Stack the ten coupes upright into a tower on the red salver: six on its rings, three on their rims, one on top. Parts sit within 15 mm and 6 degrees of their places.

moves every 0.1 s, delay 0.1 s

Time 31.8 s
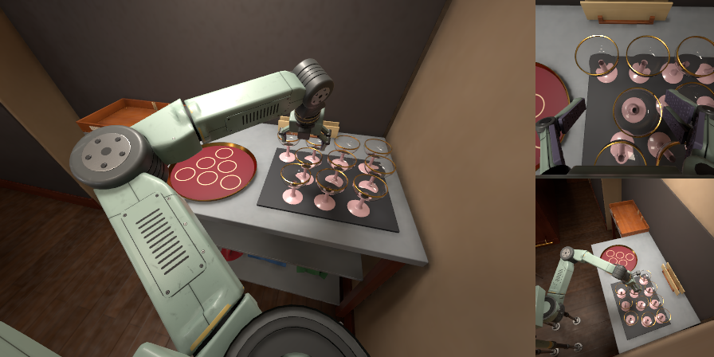C543 R531587385513587548596500474112e448548308

R505500498500518500500
R505500498500518500500
R505500497500518499500
R505501497500518500500
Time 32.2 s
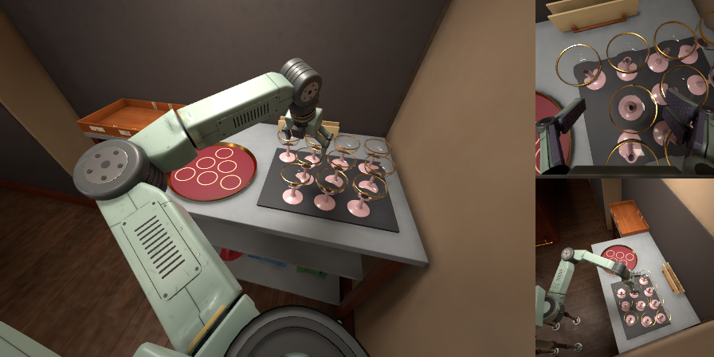C543 R533587384527587541583500445112e444555308

R505502498500517500500
R506502498500517500500
R505503497500517500500
R504505497500515500500
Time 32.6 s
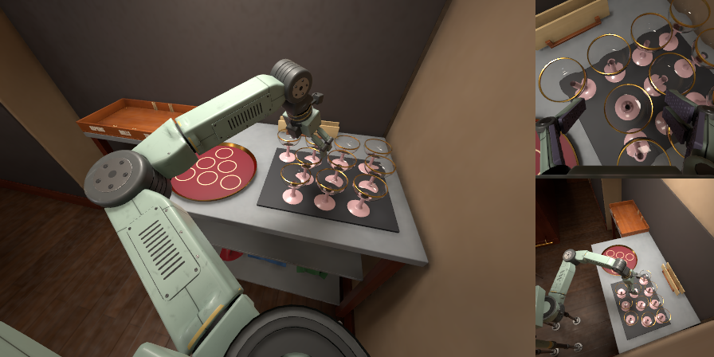C543 R535588382537587533566500425112e444561310

R504508498500514500500
R504512498500513500500
R503519499500509500500
R501525500
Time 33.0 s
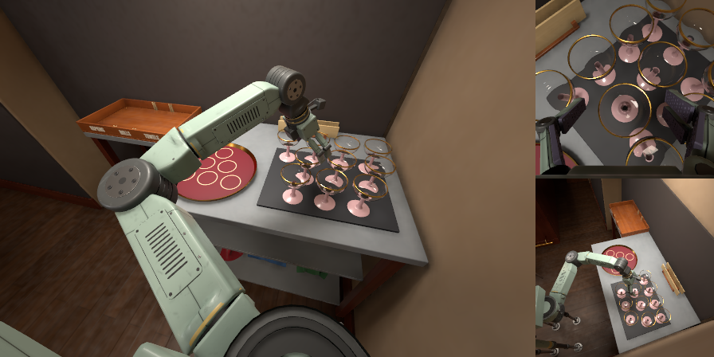C543 R537593382542587526551500414112e444567311

R500522500500502500500
R500515500
R500507499
hold
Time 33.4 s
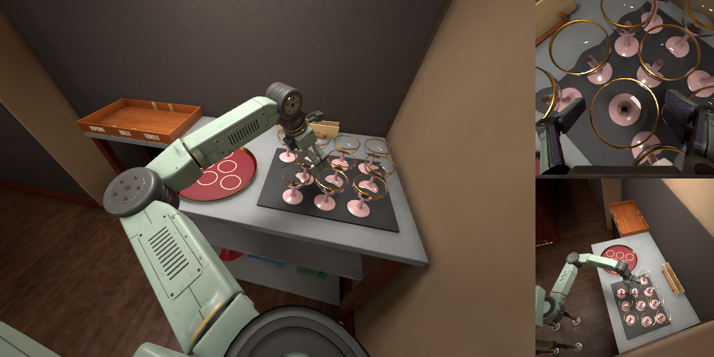C543 R537600382543587525549500413112e444570311

hold
R500500501500499500474
hold
R500500500
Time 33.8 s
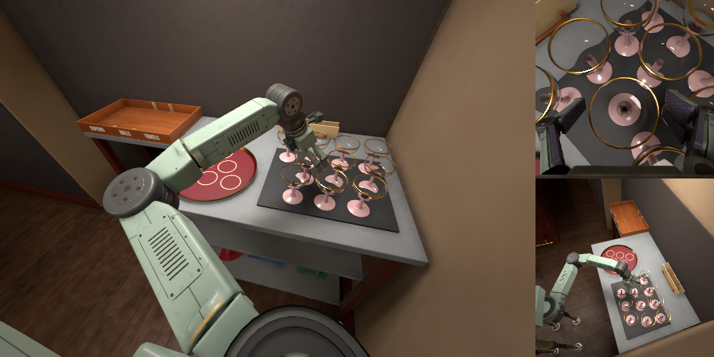C543 R537600382543587525550500413109e444571311

hold
hold
hold
hold
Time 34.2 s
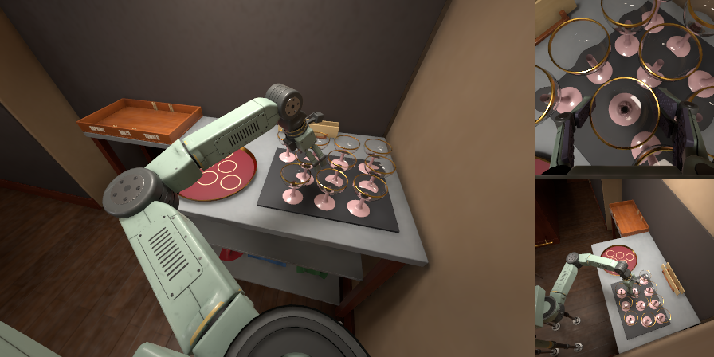C543 R537600382543587525550500414090e443571311

hold
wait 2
R499490500
R496479500499499500500
R488468501500496500500
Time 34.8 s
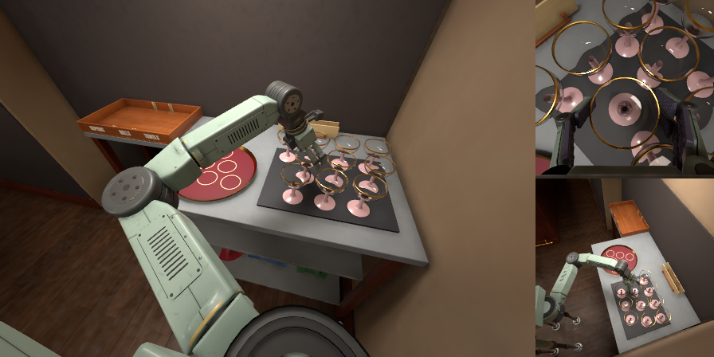C543 R536596382543587525551500414090e444568311

R479462502500491500500
R466466503500487500500
R459476503500484500500
R454487504500482500500
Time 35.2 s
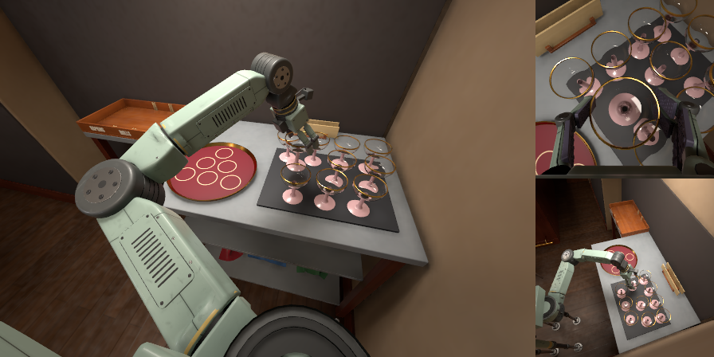C543 R523582383537587533566500425090e439560304

R454494504500482500500
R453499504500481500500e484499477
R452502504500481500500
R454504503500482500500
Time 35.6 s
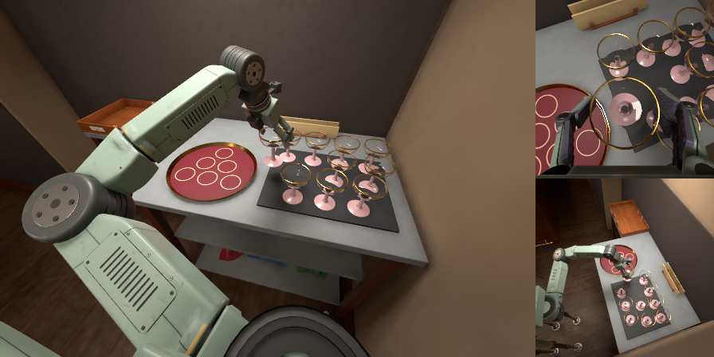C543 R502581385527587542584499446090e432559293

R453504504500481501500
R454504504500482501500
R453504503500481500500
R453504503500482500500
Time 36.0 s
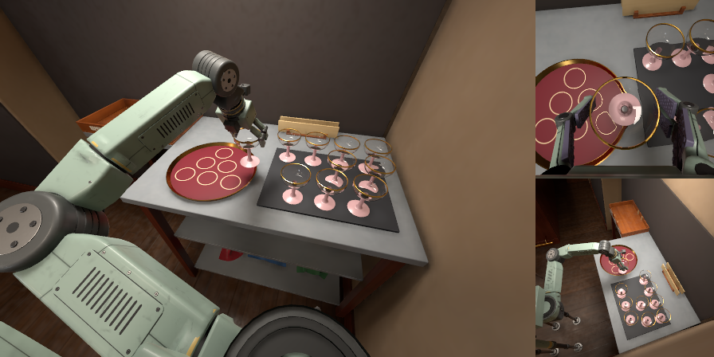C543 R484583386516587547595500468090e428559286

R452505503500481500500
R452505503500481500500
R452504504500481501500
R453503504500482501500
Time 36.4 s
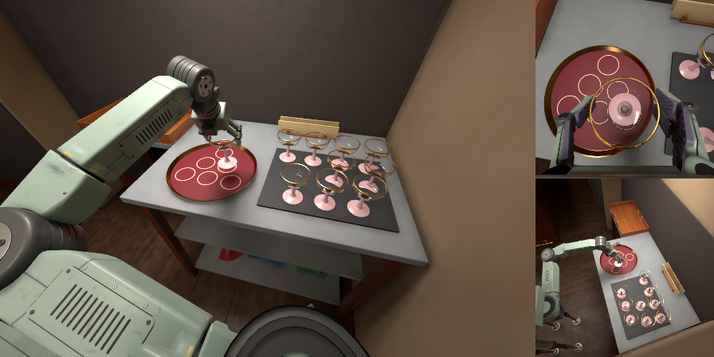C543 R463585387502587550600499496090e425558279

R454504503500482500500
R453505502500481500500
R453504503500481500500
R454506503500481501500
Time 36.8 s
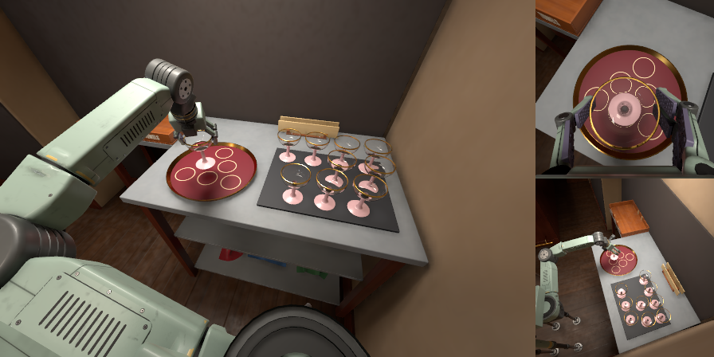C543 R440587389487587548596499528090e424556276

R455509503500482501500
R462513502500485500500
R470516502500488500500
R483516501500493501500
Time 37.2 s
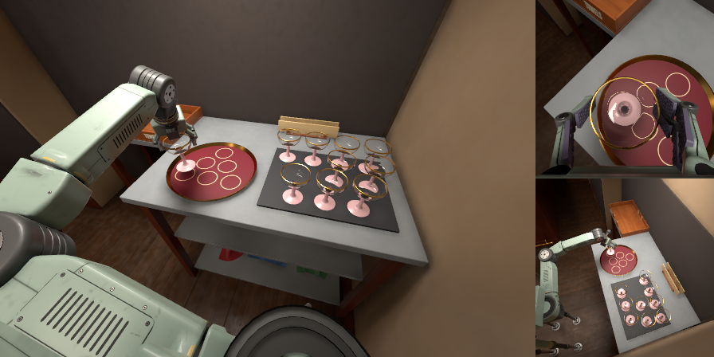C543 R423593390476587543587499549090e424557276

R493513500
R499507500500499500500
R500502500
hold
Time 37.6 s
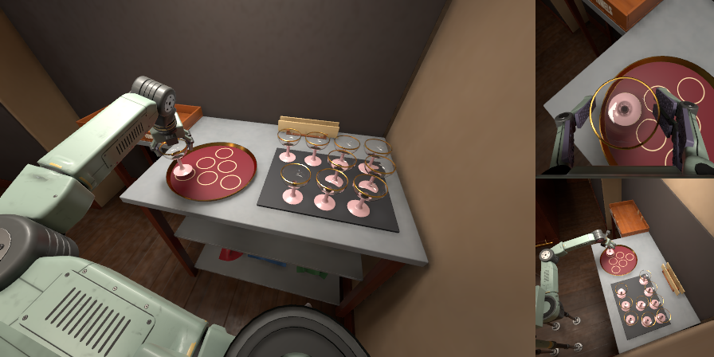C543 R421597390474587542585500552090e424559276

hold
R500504501
R499509501
R499511501
R500509500
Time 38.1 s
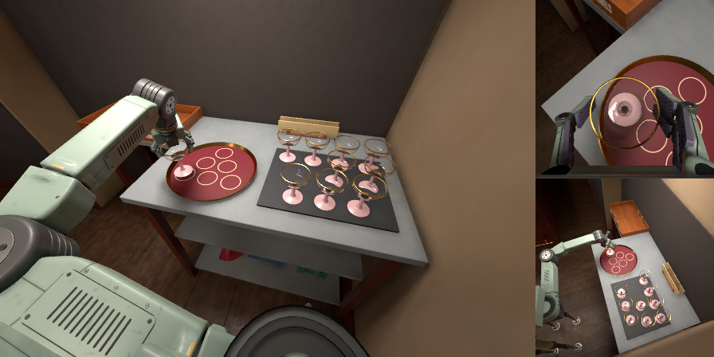C543 R421599391474587542586500552090e424560276

R501506499
R500504500
hold
R500501500
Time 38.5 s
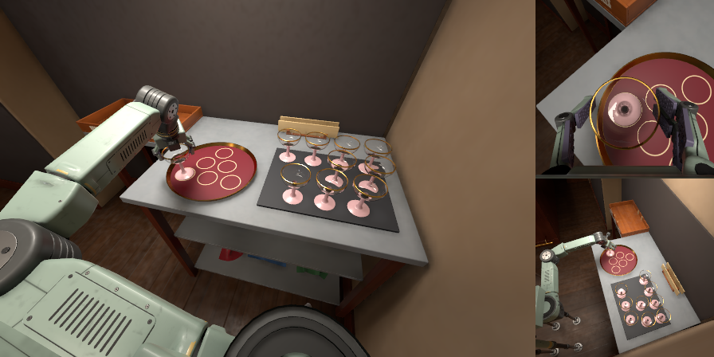C543 R421602391474587542586500552090e423561276

hold
hold
R500501500500500500512
hold
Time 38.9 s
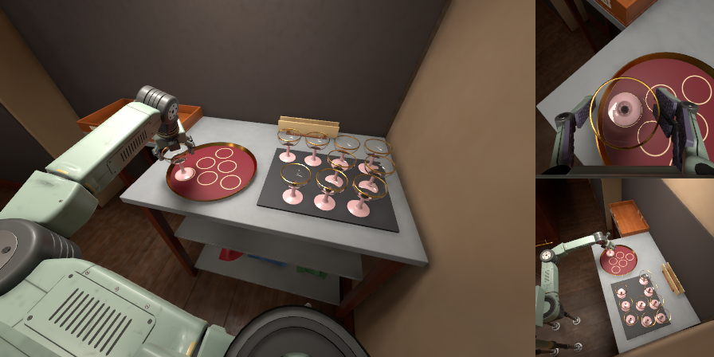C543 R421602391474587542586500552090e423561276

hold
hold
R500498500
R501491500
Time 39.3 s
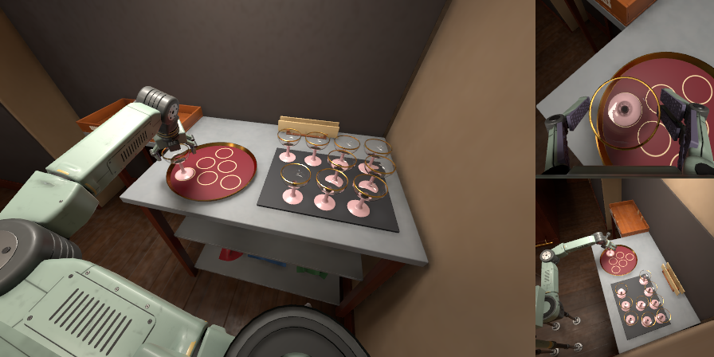C543 R421602391474587542586500552102e423561276

R503482499
R511472497
R521466494500499500500
R533469490500498500500
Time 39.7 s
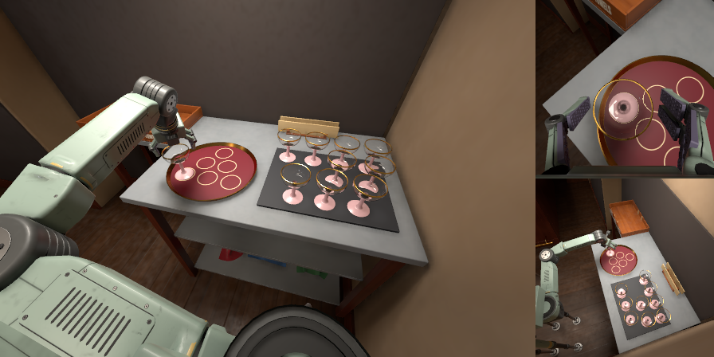C543 R424593390474587543585500552102e425555276

R542478487
R547487486499498499500
R549494485499497499500e505491505
R550499485
